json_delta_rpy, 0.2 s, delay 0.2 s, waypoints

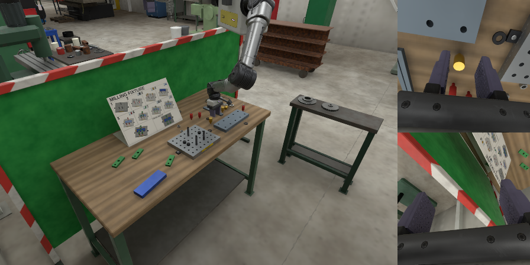R 513 -150 1552, 0 0 -100, 0 100 0, 94. L 226 150 975, -3 6 -100, 90 43 0, 38. Base. Camera 812 1341 1739, -30 -77 -57, -93 37 -1

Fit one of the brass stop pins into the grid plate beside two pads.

{"right": {"position": {"x": -0.3, "y": -0.2, "z": -0.5}}, "left": {"position": {"x": 15.2, "y": -33.0, "z": -21.5}, "rotation": {"roll": -3.3, "pitch": -1.6, "yaw": 0.4}}}
